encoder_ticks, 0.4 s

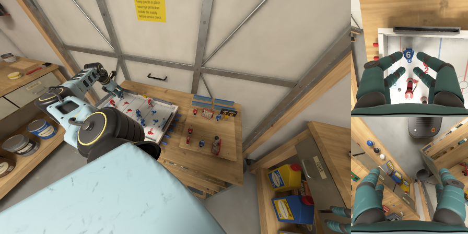R joints -18 134 35 127 -50 73 141, 358 -200 290, 0 0 -100, 0 100 0, 112, tips 19 -66 131, 19 66 131, -19 66 131, -19 -66 131. L joints 113 120 -111 59 -93 64 -118, 160 811 92, 25 23 -94, 54 -84 -6, 26, tips 18 21 130, 19 -21 130, -19 -16 131, -19 16 131. Torso joints 766. Base. Head 53 50. Camera 97 65 602, 38 52 -77, 80 -60 0
1841,3573,2448,3490,1476,2883,3658,112,19,-66,131,19,66,131,-19,66,131,-19,-66,131,3331,3411,782,2717,991,2776,708,26,18,21,130,19,-21,130,-19,-16,131,-19,16,131,766,0,0,2048,2656,2616

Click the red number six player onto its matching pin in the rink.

1840,3573,2447,3491,1475,2882,3658,112,19,-66,131,19,66,131,-19,66,131,-19,-66,131,3223,3501,890,3036,922,2890,946,27,18,22,131,19,-21,131,-19,-22,130,-19,21,130,767,0,0,2048,2654,2617
